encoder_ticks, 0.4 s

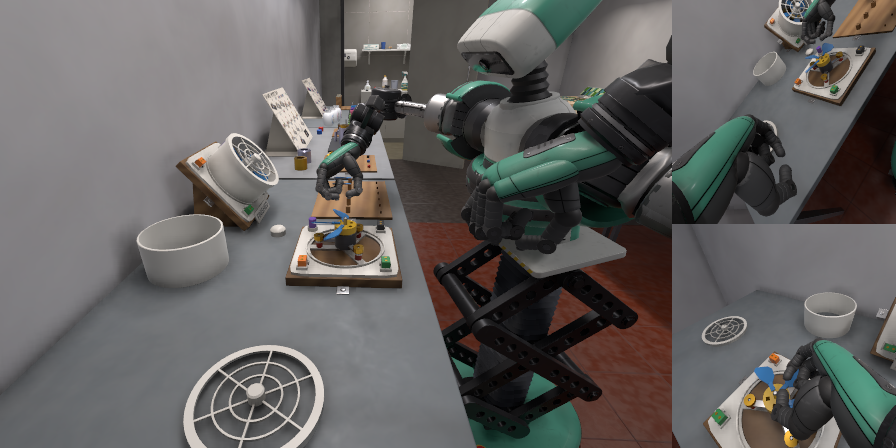R joints 109 58 -93 132 69 -43 90, 441 11 975, -14 64 -75, 98 18 -2, 4, tips 17 33 106, 18 61 108, 7 43 74, -10 40 66, -21 39 60. L joints 130 117 -79 132 116 -89 -12, 307 358 1048, 0 0 -100, -81 58 0, 4, tips 17 -33 106, 18 -60 108, 7 -43 74, -10 -40 66, -21 -39 60. Torso joints 180. Camera 523 656 1237, -9 -90 -43, -99 11 -1
3287,2705,993,3551,2835,1559,3072,4,17,33,106,18,61,108,7,43,74,-10,40,66,-21,39,60,3533,3374,1148,3555,3373,1030,1906,4,17,-33,106,18,-60,108,7,-43,74,-10,-40,66,-21,-39,60,180

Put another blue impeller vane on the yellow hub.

3311,2778,1019,3539,3032,1539,2818,4,17,33,106,18,61,108,7,43,74,-10,40,66,-21,39,59,3533,3373,1149,3556,3373,1030,1908,4,17,-33,106,18,-60,108,7,-44,74,-10,-40,66,-22,-39,59,180
